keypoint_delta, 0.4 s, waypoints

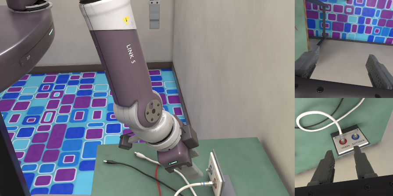R 91 463 439, 49 84 23, -5 -24 97, 40. L 18 291 882, 0 100 0, 2 0 100, 94. Base. Camera 1410, -1 55 83, 100 1 0

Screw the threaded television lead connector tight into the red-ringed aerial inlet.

R491449495498501500498501500 L500500500500500500500500500 B500500500
